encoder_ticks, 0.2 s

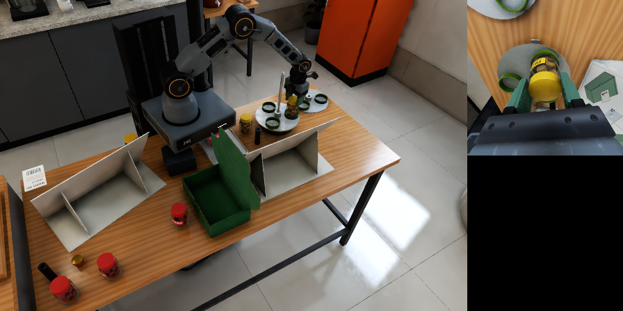R joints -71 46 88 -1 46 156, 227 487 940, 1 -1 -100, 99 10 0, 51. Torso joints 580. Base. Camera 1053 -457 1864, -55 41 -73, 59 81 0
1238,2569,3053,2040,2575,3820,51,580,0,0,2048

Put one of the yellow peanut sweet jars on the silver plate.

1243,2568,3056,2040,2574,3855,41,580,0,0,2048
